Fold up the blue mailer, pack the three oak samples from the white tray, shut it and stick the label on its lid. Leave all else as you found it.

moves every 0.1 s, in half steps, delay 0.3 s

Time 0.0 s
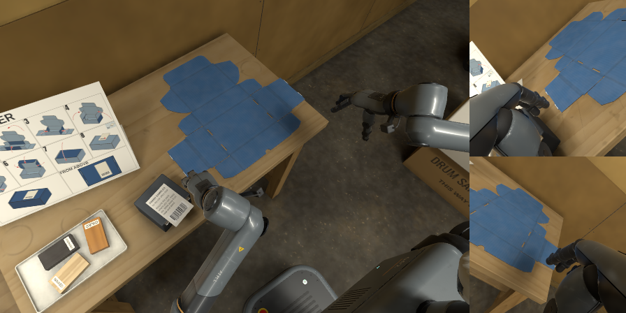C561 R597666372500600500444500583096t517487622i529606624m506607625r482607621e697626319 L497687322501600500556499417096t517513622i529394623m506393625r482393621e482685228

hold
R500496500 L500496500
R500488500e500488500 L500488500e500488500
R500476500e500474500 L500476500e501476498
R500464500e500462500 L500466500e501464498
R501456498e500458500 L501456498e499458502
R500448500e500458500 L501446498e498454506
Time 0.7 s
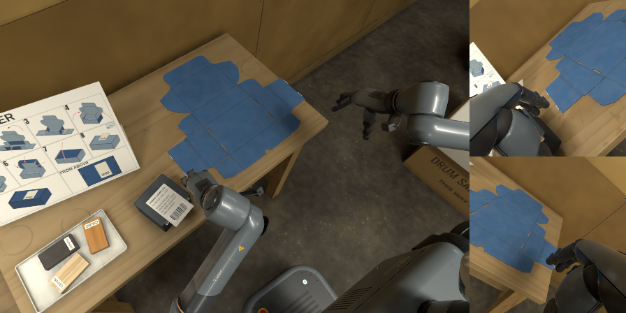C561 R597664372500600500444500583096t517487622i529606624m506607625r482607621e697625319 L497685322501600500556499417096t517513622i529394623m506393625r482393621e482684229

R500448500e499458502 L500446500e498454506
R500454500e500458500 L500456500e499458502
R500462500e500460500 L500462500e501462498
R500462500e500458500 L500462500e501460498
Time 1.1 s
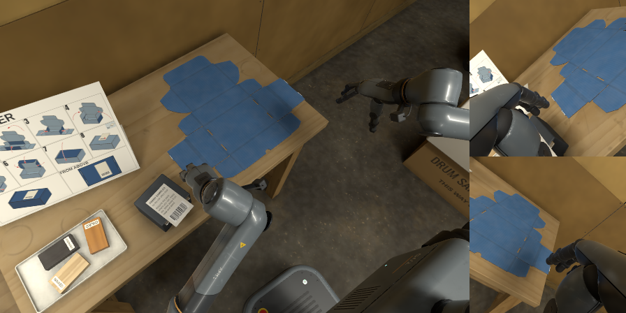C561 R597654372500600500444500583096t517487622i529606623m506607625r482607621e696617319 L497674322501600500556499417096t517513622i529394623m506393625r482393621e482675229

R500458500e500458500 L500460500e501458498
R501458498e500458500 L500458500e500456500
R501458498e500458500 L500456500e500456500
R500454500e500454500 L500454500e500454500
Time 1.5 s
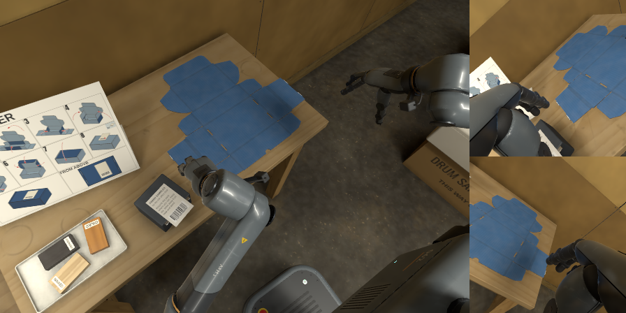C561 R597645372500600500444500583096t517487622i529606623m506607625r482607621e696608319 L497666322501600500556499417096t517513622i529394623m506393625r482393621e482666229

R500454500e500454500 L500454500e500456500
R500454500e500454500 L500454500e500456500
R500458500e500456500 L500458500e498456499
R500458500e500458500 L500458500e498458499
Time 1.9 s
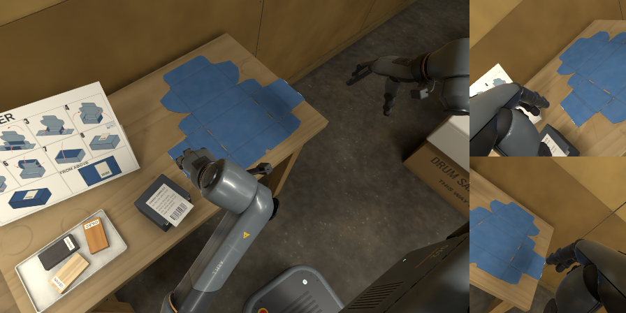C561 R597635372500600500444500583096t517487622i529606623m506607625r482607621e696598319 L497656322501600500556499417096t517513622i529394623m506393625r482393621e482656229

R500460500e500460500 L500460500e500460500
R500462500e500460500 L500462500e501460498
R500470500e501460498 L500470500e503462492
R500482500e501470498 L500482500e502474494
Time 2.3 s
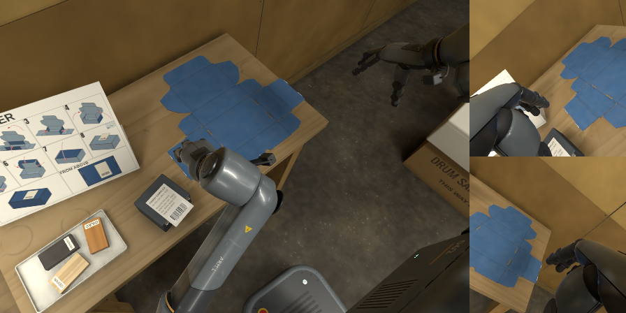C561 R597626372500600500444500583096t517487622i529606623m506607625r482607621e696589319 L497647322501600500556499417096t517513622i529394623m506393625r482393621e482647229

hold
R498498499
hold
hold
